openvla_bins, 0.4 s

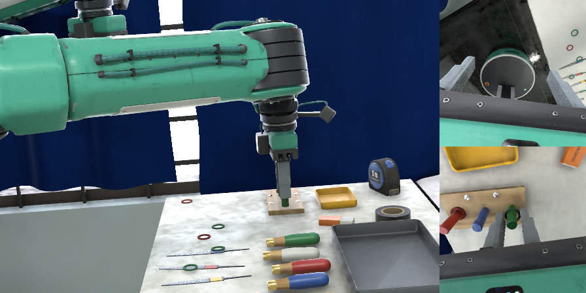R 123 82 1403, 9 97 25, 7 24 -97, 23. L -221 -124 1390, 8 97 24, 80 8 -59, 110. Camera 466, -8 -97 -24

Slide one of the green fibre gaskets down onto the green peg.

129 142 132 128 128 128 45 128 128 128 128 128 128 255
